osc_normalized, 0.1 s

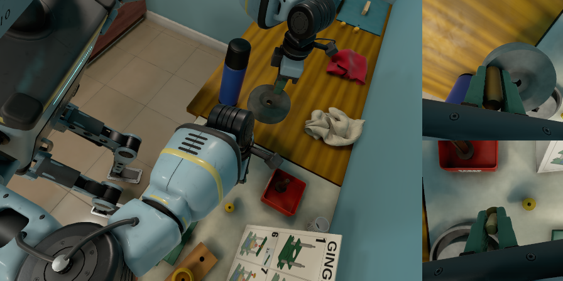R 591 -73 100, 30 -4 -95, -10 -99 1, 14. L 645 182 169, 0 1 -100, -1 -100 -1, 20. Base. Camera 512 -309 665, -3 48 -87, 98 20 8

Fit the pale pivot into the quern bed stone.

[-0.090, 0.083, 0.078, 0.000, -0.001, -0.042, 0.99, 0.000, 0.000, 0.000, 0.000, 0.000, 0.000, 1.00, 0.000, 0.000, 0.000]
